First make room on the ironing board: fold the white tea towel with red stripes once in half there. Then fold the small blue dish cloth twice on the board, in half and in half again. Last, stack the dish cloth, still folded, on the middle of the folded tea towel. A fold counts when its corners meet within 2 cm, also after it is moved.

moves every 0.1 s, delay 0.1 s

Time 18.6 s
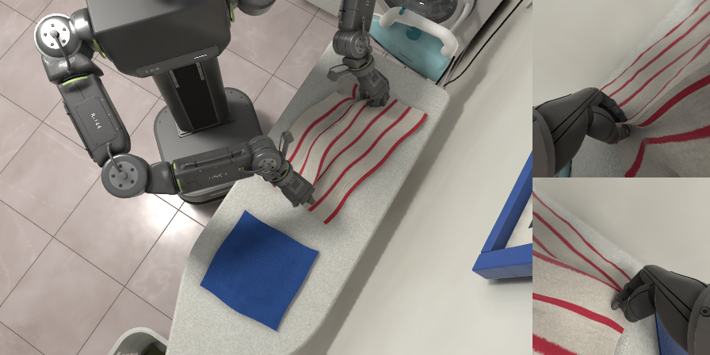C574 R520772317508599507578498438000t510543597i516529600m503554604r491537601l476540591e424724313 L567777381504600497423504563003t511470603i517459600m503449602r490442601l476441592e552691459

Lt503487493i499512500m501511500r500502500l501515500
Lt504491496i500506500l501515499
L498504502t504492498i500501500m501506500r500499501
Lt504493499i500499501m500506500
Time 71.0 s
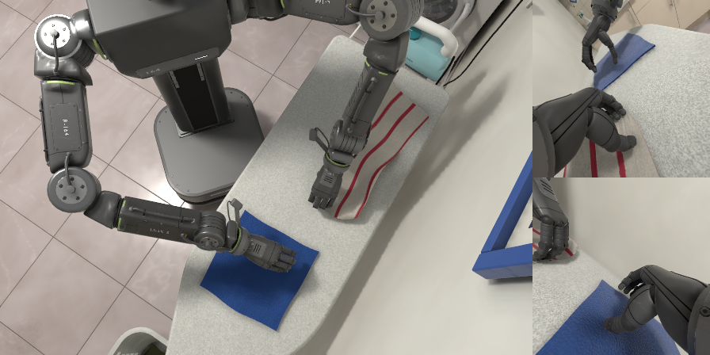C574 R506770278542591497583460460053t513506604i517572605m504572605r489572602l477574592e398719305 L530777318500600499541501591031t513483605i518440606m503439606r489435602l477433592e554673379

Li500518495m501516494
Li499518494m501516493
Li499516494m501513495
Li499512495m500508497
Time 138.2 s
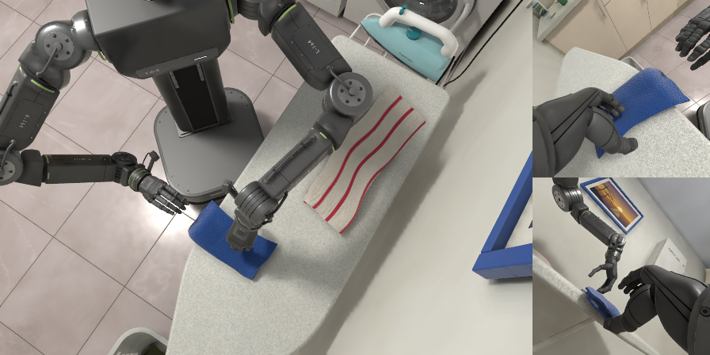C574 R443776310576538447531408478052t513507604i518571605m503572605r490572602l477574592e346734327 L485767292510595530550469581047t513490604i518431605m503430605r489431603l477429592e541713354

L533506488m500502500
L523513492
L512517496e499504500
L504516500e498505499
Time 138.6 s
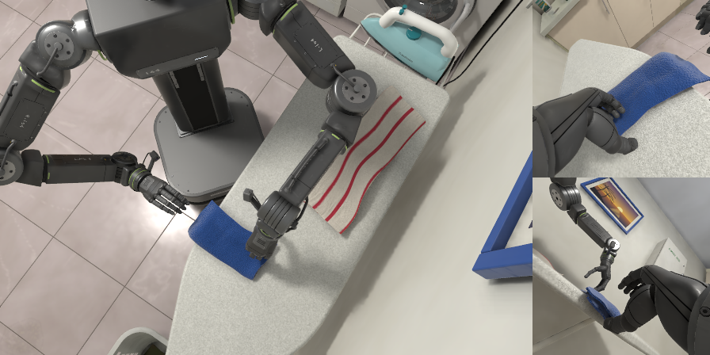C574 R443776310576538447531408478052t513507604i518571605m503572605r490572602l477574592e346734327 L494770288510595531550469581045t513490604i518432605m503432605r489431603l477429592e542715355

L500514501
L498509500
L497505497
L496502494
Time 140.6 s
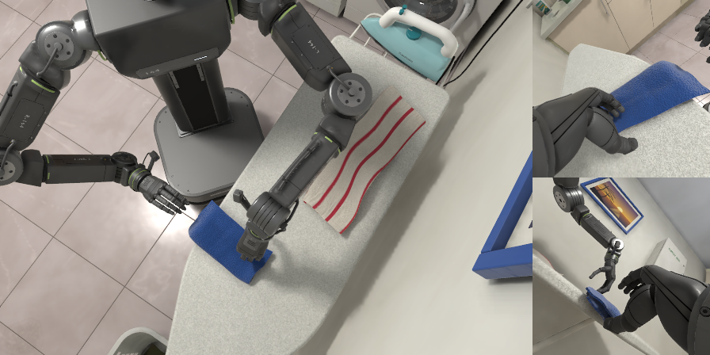C574 R443776310576538447531408478052t513507604i518571605m503572605r490572602l477574592e346734327 L485766290510595530549469581047t513490604i518431605m503430606r489431602l477429592e540713353

L459497537
L459499537
L460501536
L468508529
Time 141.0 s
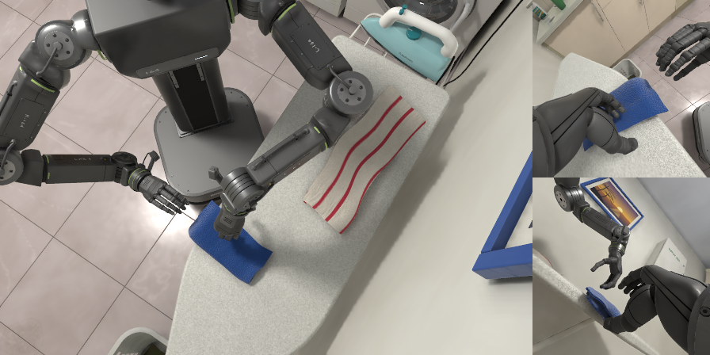C574 R443776310576538447531408478052t513507604i518571605m503572605r490572602l477574592e346734327 L471765302510595530549469581046t513490604i518432605m503432605r489431602l477429592e540712353

L480516519
L491520510
L498519505
L499514502
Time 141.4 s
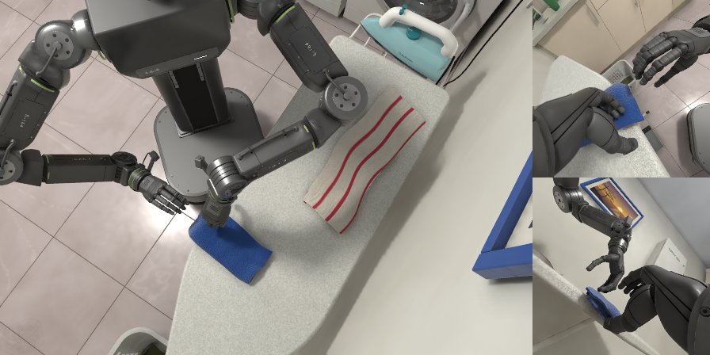C574 R443776310576538447531408478052t513507604i518571605m503572605r490572602l477574592e346734327 L466771307510595530549469581046t513490604i518432605m503432605r489431602l477429592e538715352

L499510499
L497505496
L496503494
L494501493
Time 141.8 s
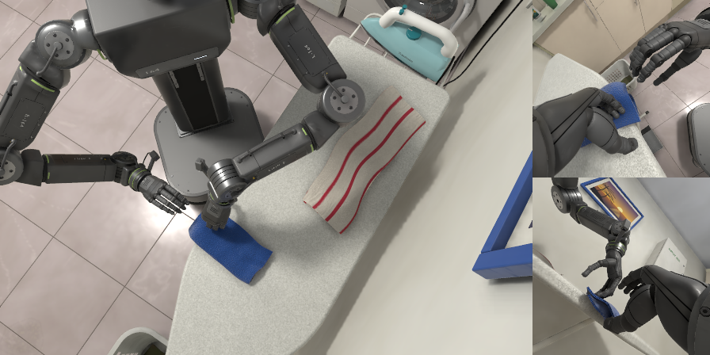C574 R443776310576538447531408478052t513507604i518571605m503572605r490572602l477574592e346733327 L466774306510595530549469581044t513490604i518434605m503433605r489432602l477429592e537717352

L494501493m500498501r500500501
L496500495i500497500
L498500498m500497501r500499501
Li500496500
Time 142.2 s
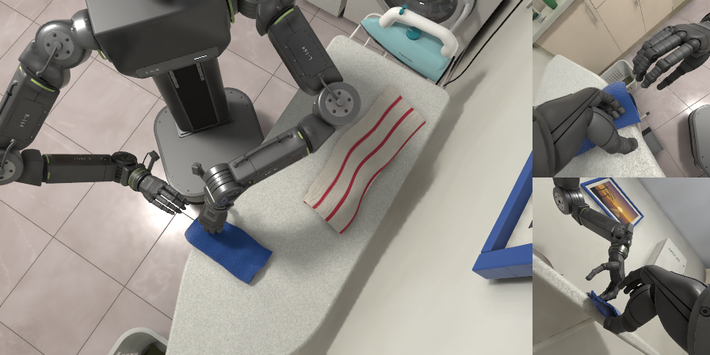C574 R443776310576538447531408478052t513507604i518571605m503572605r490572602l477574592e346734327 L464774304510595530549469581043t513490604i518434605m503434605r489433602l477429592e535718350

Lm500496501r500498500
Li500496500
hold
Lm500496500r500498500
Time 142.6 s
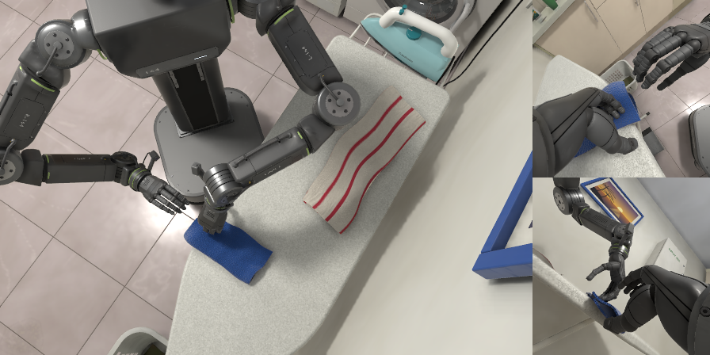C574 R443776310576538447531408478052t513507604i518571605m503572605r490572602l477574592e346734327 L464774304510595530550469581045t513490604i518432605m503433605r490432602l477429592e535717350

L501496501
L502488501m500496500e502491499
R501500500 L507480500499500501500
R501500500 L512474500497500502500i500500501r500500499
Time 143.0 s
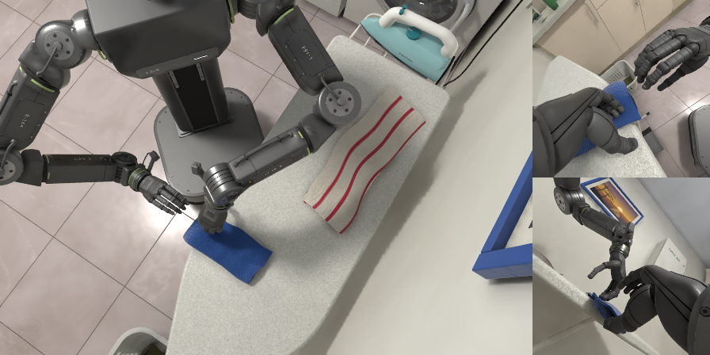C574 R443776309576538447531408478052t513507604i518571605m503572605r490572602l477574592e346734327 L464771304510595530550469581048t513490604i518430605m503429605r489430602l477429592e536715350

R502501498e500504503 L523476500493501504500i500502500m500502500r500501500
R504502496e501506504 L533481499487501507500
R504503494 L541488498484501509500
R505504493 L545491498482501510500m500501500
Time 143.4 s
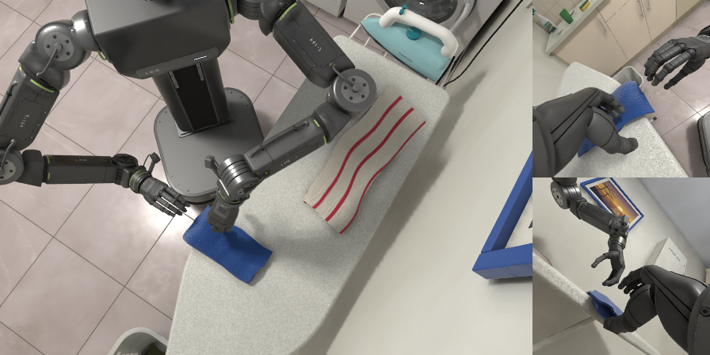C574 R444777308576538447531407478052t513507604i518571605m503572605r490572602l477574592e346735328 L474764303503598518552483584046t513490604i518432605m503431605r490431602l477429592e546713359

R505504492 L546494497481501511500
R506504492 L544497498481501511500
R507503491 L542501498481501512500
R509502491 L539504498481500512500
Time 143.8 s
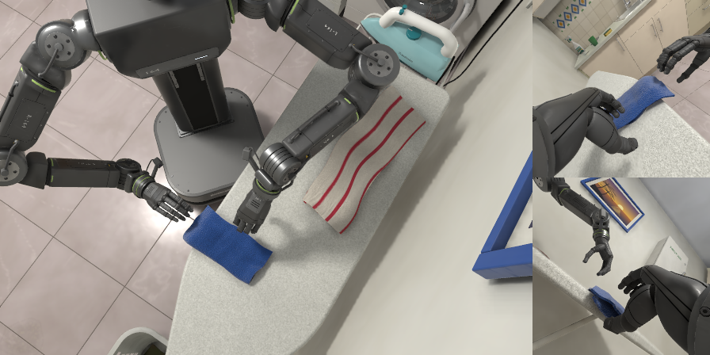C574 R446779305576538447531408478052t513507604i518571605m503572605r490572602l477574592e348736327 L489763300489599496554510584046t513490604i518432605m503432605r490431602l477429592e558717376

R511501491 L537507498482500512500
R511501492 L535509498482500512500
R511501492 L533510499482500512500
R510501493 L532510499483500512500
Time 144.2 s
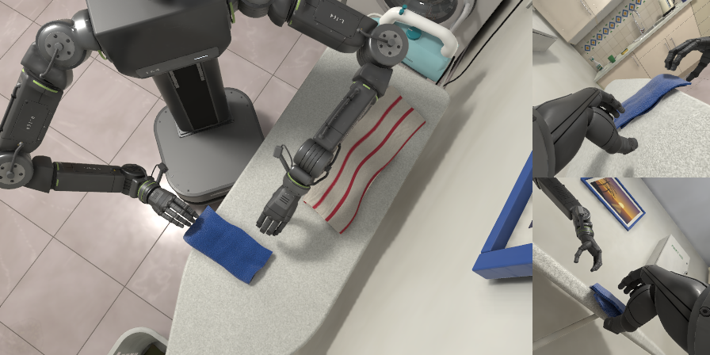C574 R450779301576538447531408478052t513507604i518571605m503572605r490572602l477574592e351737325 L501765298473593475551536578046t513490604i518432605m503432605r490431602l477429592e563720389

R509501494 L528509499486499510500
R507500495 L522507498489499507500
R504500497 L513504499492499504500
L506502500
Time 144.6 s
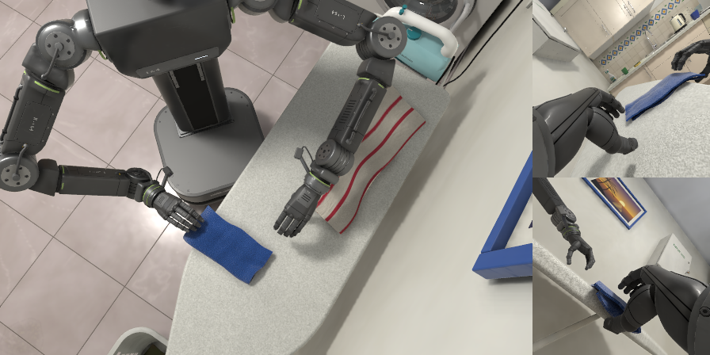C574 R452780299576538447531408479052t513507604i518571605m503572605r490572602l477574592e353738324 L509768297464585462546551573046t513490604i518432605m503432605r490431602l477429592e563726396

hold
hold
hold
hold
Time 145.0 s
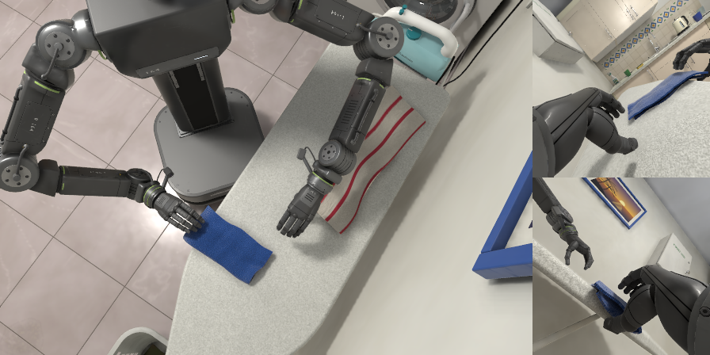C574 R452780299576538447531408478052t513507604i518571605m503572605r490572602l477574592e353738324 L509768297464585461545553572046t513490604i518432605m503432605r490431602l477429592e563728397

hold
hold
L498499501e501496497
hold
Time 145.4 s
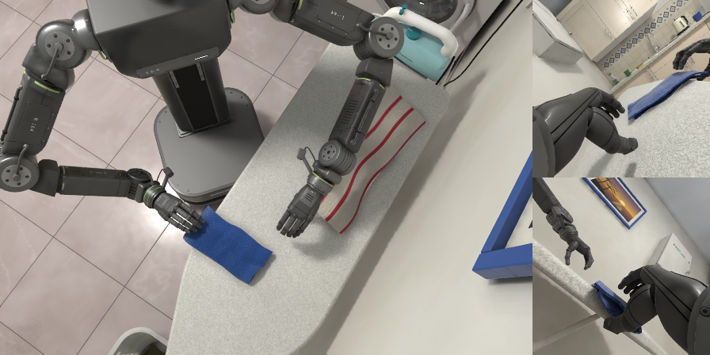C574 R452780299576538447531408478052t513507604i518571605m503572605r490572602l477574592e353738324 L509768297464585461545553572046t513490604i518432605m503432605r490431602l477429592e563728397

hold
hold
hold
R500501501498500497500
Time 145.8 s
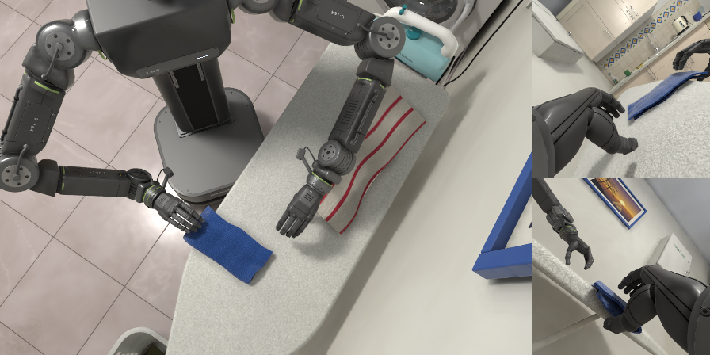C574 R452780299576538447531408478052t513507604i518571605m503572605r490572602l477574592e353738324 L509768297464585461545553572046t513490604i518432605m503432605r490431602l477429592e563726397

R500502501497500495500
R500503500495500492500
R500504500493500490500e510519507
R500504500491500487500e512525511
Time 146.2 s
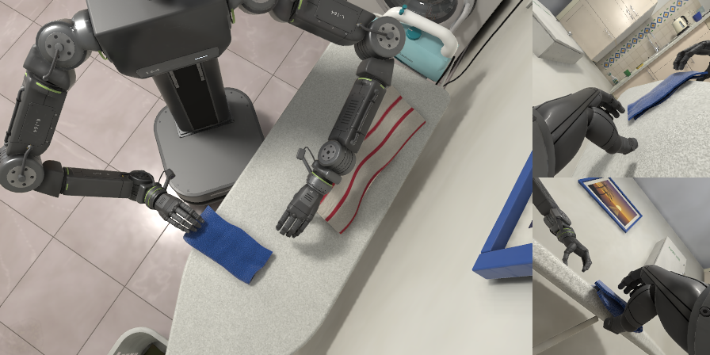C574 R453780299579529446524404484052t513507604i518571605m503572605r490572602l477574592e356742325 L509768297464585461545553572046t513490604i518432605m503432605r490431602l477429592e563726397

R500504500490501485500e513527514
R500503501491500486500e514526513
R500501501492500487500e513523513 L499499500
R500500500493500490500
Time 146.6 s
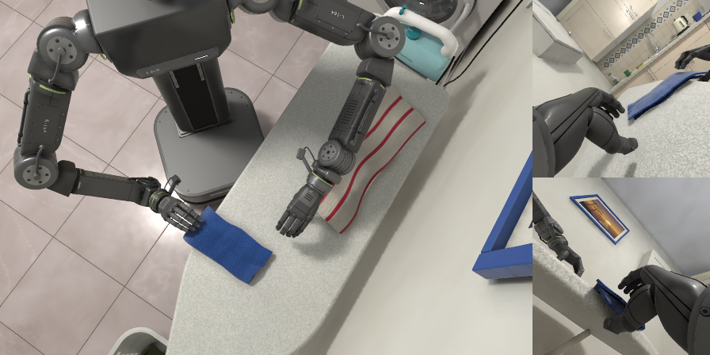C574 R453781298582509443508400495052t513507604i518571605m503572605r490572602l477574592e360751329 L509768297464585461545553572046t513490604i518432605m503432605r490431602l477429592e563726397

R500499500495500492500e510514509
R500499500497500495500
hold
R499500501
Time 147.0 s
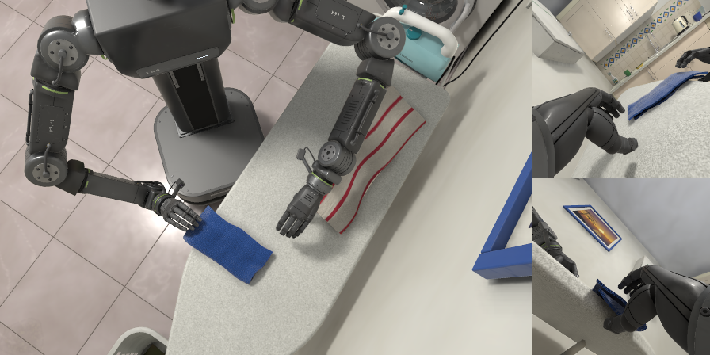C574 R453780298582500443500400500052t513507604i518571605m503572605r490572602l477574592e363754331 L509768296464585461545553572046t513490604i518432605m503432605r490431602l477429592e563726396

R499500501
hold
Rt500503500i500497500m500497500r500498500l500496500
Rt500505500i500494500m500495500r500495500l500494500
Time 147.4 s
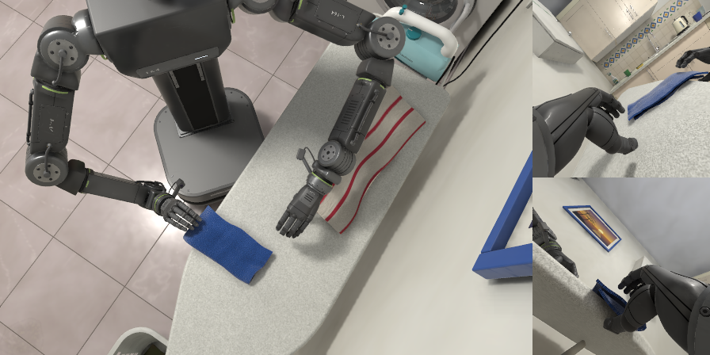C574 R453781298582500443500400500051t513507604i518571605m503571605r490572602l477572592e363754331 L509768296464585461545553572046t513490604i518432605m503432605r490431602l477429592e563726396

R500498500t500505500m500495500l500495500e498502503
R500497500t500505500i500495500m500495500r500495500l500495500e496503505
R500496501500501501500t500504500i500495500m500495500r500495500l500494500e495503505
R500496501t500504500i500495500m500495500r500495500l500494500e495502505
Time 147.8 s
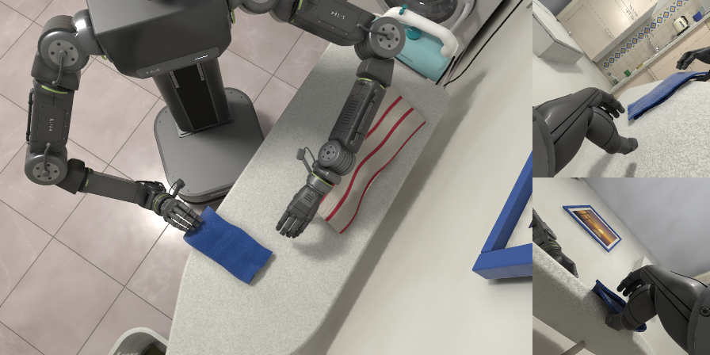C574 R453780298582501443501400500038t513514605i518564605m503565605r490565602l477565592e362755333 L509768296464585461545553572046t513490604i518432605m503432605r490431602l477429592e563726396

R500497501501500501500t500504500i500496500m500495500r500495500l500495500e496502505
R499497500t500504500i500496500m500495500r500494500l500495500e497502505
R499497500t500504500i500496500m500495500r500494500l500495500e497502504
R499497500t500504500i500496500m500495500r500494500l500495500e497502504
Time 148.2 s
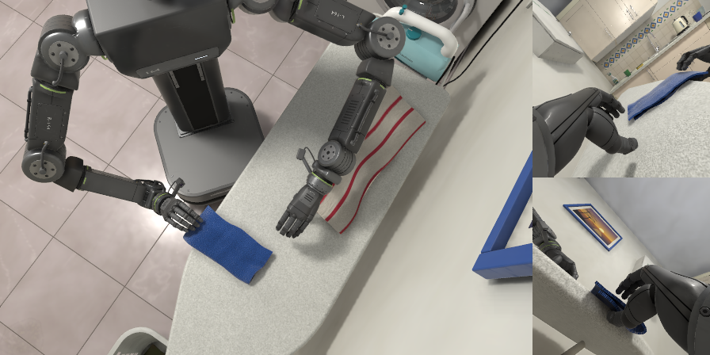C574 R453779298582502443502400499028t513518605i518558605m503558605r490558602l477558592e360756334 L509768296464585461545553572046t513490604i518432605m503432605r490431602l477429592e563726396

R500497501500500501500t500505500i500496500m500495500r500494500l500495500e497502504
R500497501t500505500i500496500m500495500r500494500l500495500e497502505
R500497501t500505500i500496500m500495500r500494500l500495500e497502505
R500497500t500505500i500496500m500495500r500494500l500495500
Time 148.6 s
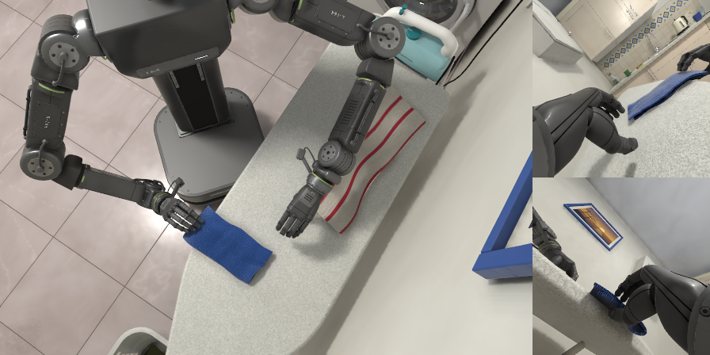C574 R454778298582503443503400499016t513524605i518553605m503552605r490551603l477552592e359756336 L509768296464585461545553572046t513490604i518432605m503432605r490431602l477429592e563726396

R500497500t500505500i500496500m500495500r500494500l500495500
R500498501501500501500t500505500i500496500m500494500r500494500l500495500
R499498501t499505500i500495500m500494500r500494499l500495500
R499499501500500500500t500505500i500495500m500494500r500494499l500495500
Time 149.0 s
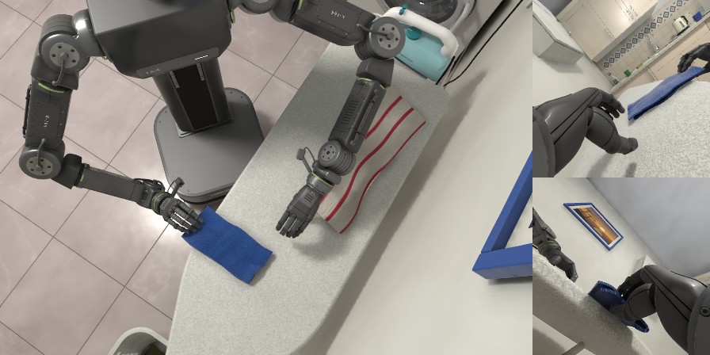C574 R454778298582504443503400498007t513528605i518549606m503546606r490543603l476545592e358756336 L509768296464585461545553572046t513490604i518432605m503432605r490431602l477429592e563726396

Rt500507499i500494500m500493499r500495500l501495500
Rt500506499i499493499m500492498l501496500
Rt500504498i499492498m501493498
Rt500505499i500492498m501497498
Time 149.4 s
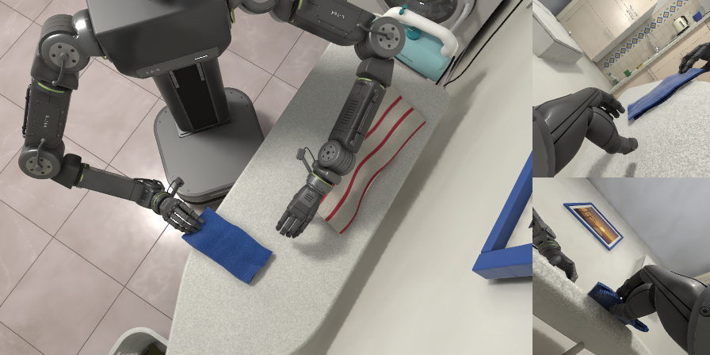C574 R454778298582503443503400498005t512526606i518545606m502543607r489539603l477540592e358756336 L509768296464585461545553572046t513490604i518432605m503432605r490431602l477429592e563726396

Rt501515496i500494498m501494497
Rt504533486i498486493m501489494r500499499
Rt507547472i497478487m502484491
Rt508550466i496475485m501482489
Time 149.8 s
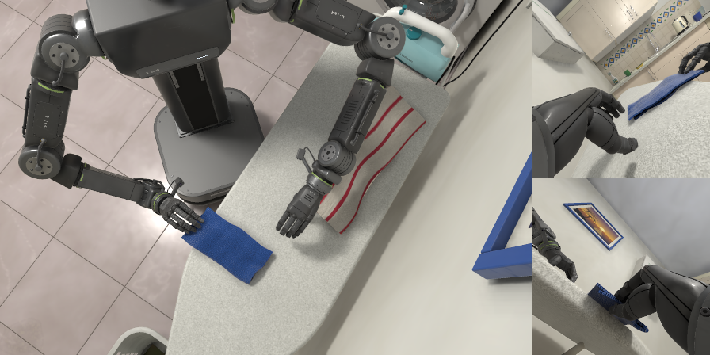C574 R454778298582503443503400498002t513527606i520542606m505543607r489540603l477540592e358756336 L509768296464585461545553572046t513490604i518432605m503432605r490431602l477429592e563726396

Ri495476485
Ri497474485
R498499501
R494497504502500502500
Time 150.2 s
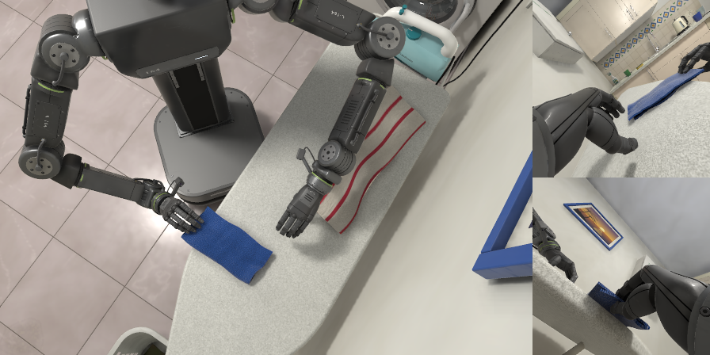C574 R454778298582503443503400498001t512529605i518543606m503543607r489541603l477540592e358756336 L509768296464585461545553572046t513490604i518432605m503432605r490431602l477429592e563726396

R489494507503500505500
R484491510505500507500
R481489512506500509500
R480487513506500510500
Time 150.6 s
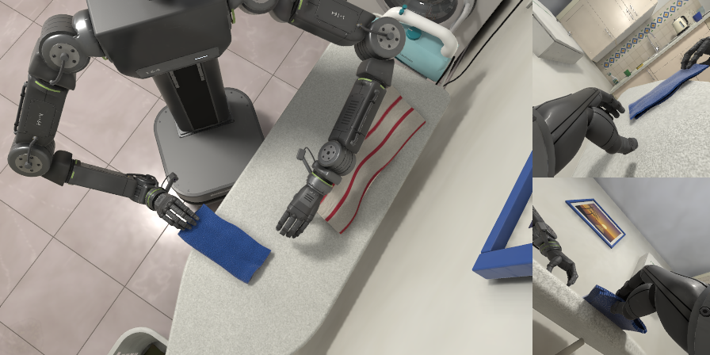C574 R449775301581513443510401493001t512529605i517543606m503543607r489541603l477540592e350752338 L509768296464585461545553572046t513490604i518432605m503432605r490431602l477429592e563726396

R480484512507500511500
R481482512508500512500 L500499501
R482480511509500513500
R483479511509499513500
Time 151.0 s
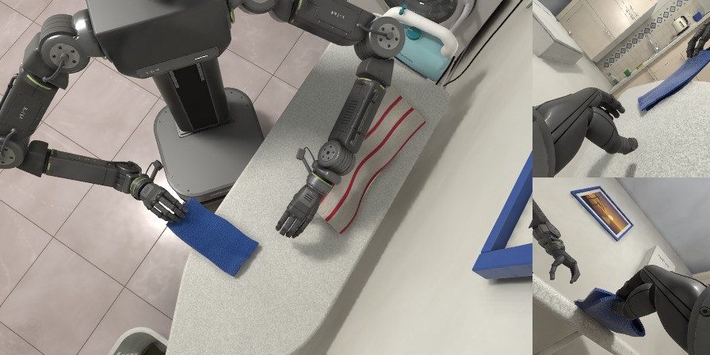C574 R443770305578530445524405483001t512529605i517543606m503543607r489541603l477540592e339742340 L509768296464585461545553572046t513490604i518432605m503432605r490431602l477429592e563726396

R485479510508499513500
R488483508507500511500t508548467
R492487507505500508500
R495492504
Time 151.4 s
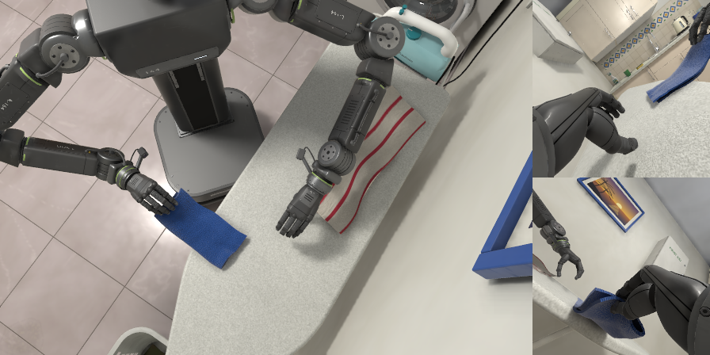C574 R438765308573545449537411474001t512529605i517543606m503543607r489541603l477540592e331732343 L509768297464585461545553572046t513490604i518432605m503432605r490431602l477429592e563726396

R498496502501499502500
R499499501
hold
hold
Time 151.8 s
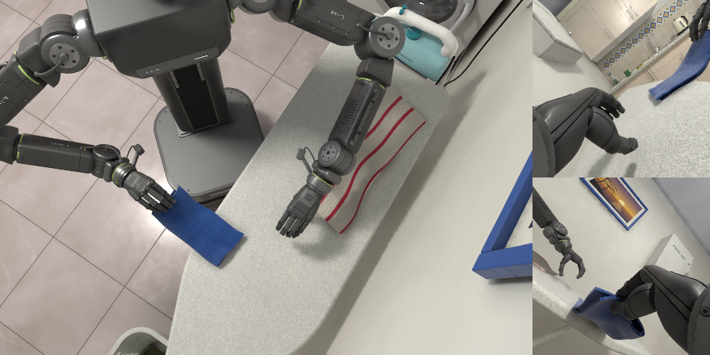C574 R438764308572547450539412473001t512529605i517543606m503543607r489541603l477540592e330730343 L509768296464585461545553572046t513490604i518432605m503432605r490431602l477429592e563726396

hold
hold
R501497499502501503500
R503494498504501506500
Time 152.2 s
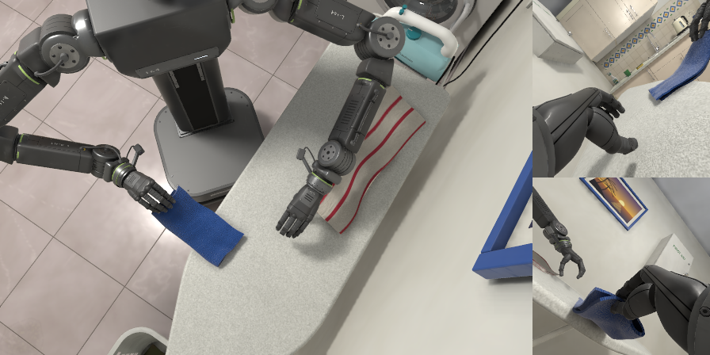C574 R438764308572548450540412473001t512529605i517543606m503543607r489541603l477540592e330730343 L509768296464585461545553572046t513490604i518432605m503432605r490431602l477429592e563726396

R505490496507501510500
R507487496509500514500
R509484495511500517500
R510483495512499518500
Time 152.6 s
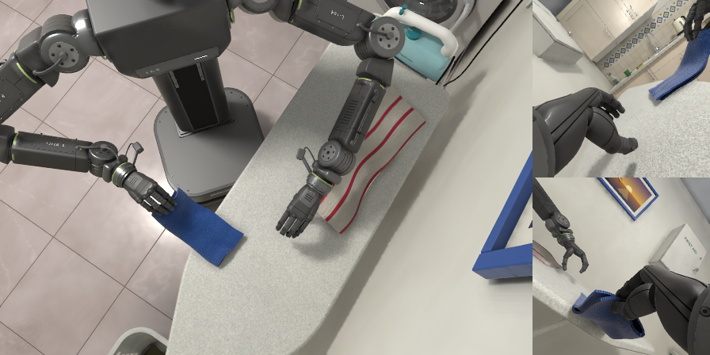C574 R440761306563563455552422464001t512529605i517543606m503543607r489541603l477540592e329726341 L509768296464585461545553572046t513490604i518432605m503432605r490431602l477429592e563726396

R511483494513500519500
R513485493513500519500
R515487492514500520500
R516490491514499520500
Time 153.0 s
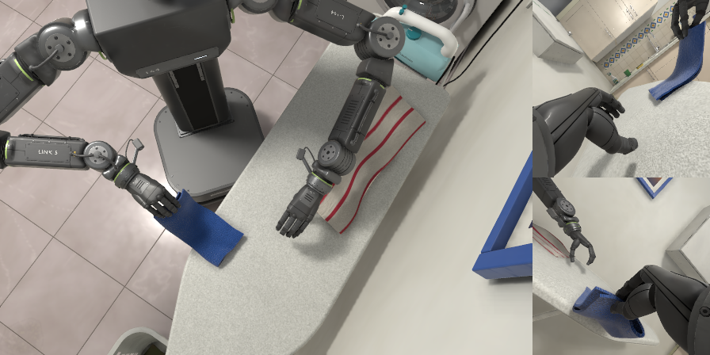C574 R444756303547581466566442453001t512529605i517543606m503543607r489541603l477540592e333720333 L509768296464585461545553572046t513490604i518432605m503432605r490431602l477429592e563726396

R516491490514499520500
R517492490513499520500e534477464
R518493490513500520500e537475464
R518494489513500520500
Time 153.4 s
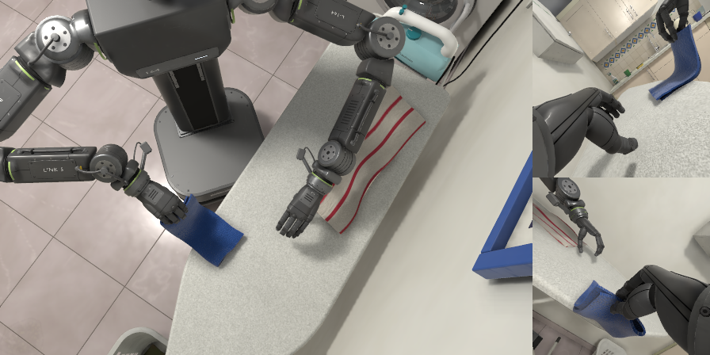C574 R449754300527595481578467446001t512529605i517543606m503542607r489540603l477540592e343713321 L509768296464585461545553572046t513490604i518432605m503432605r490431602l477429592e563726396

R518496489513500520500
R518497489513500520500
R517500490513500519500
R516502491512500518500
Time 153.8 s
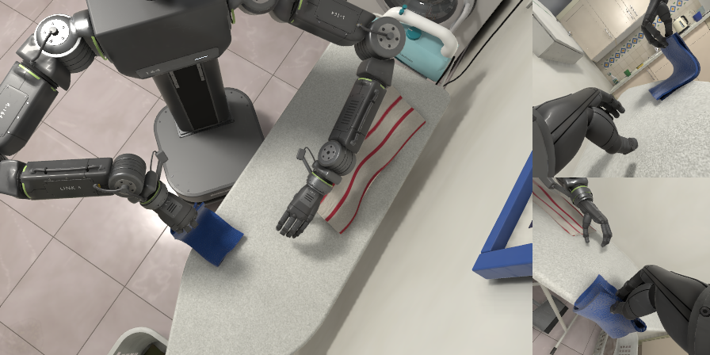C574 R454753295503600497582496443001t513529605i517542606m503542606r489540603l477540592e358706311 L509768296464585461545553572046t513490604i518432605m503432605r490431602l477429592e563726397

R513502493510500515500m502483490
R510501495507500511500
R505501497504500506500
R502500499
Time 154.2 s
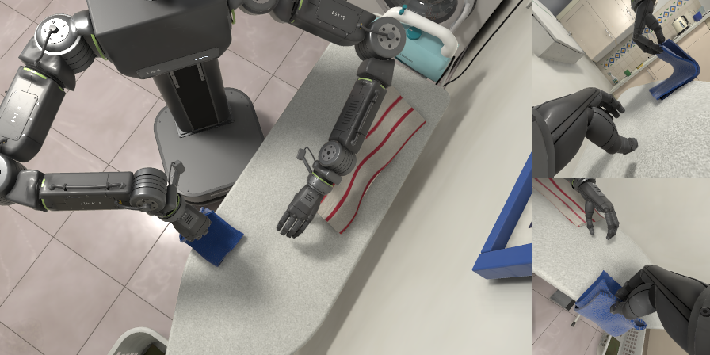C574 R458754293489599508581514443001t513528605i517542606m503542606r489540603l477540592e368703307 L509768296464585461545553572046t513490604i518432605m503432605r490431602l477429592e563726397

hold
hold
hold
R501501499501500502500
